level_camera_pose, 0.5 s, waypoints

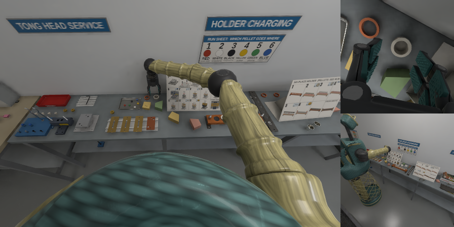R -125 704 720, 1 100 -2, 98 -1 18, 63. Base. Camera 1639, 0 81 59, 100 0 0
R469676430501600498598499518063 B500500500

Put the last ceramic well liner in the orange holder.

R471689431501600499599499516063
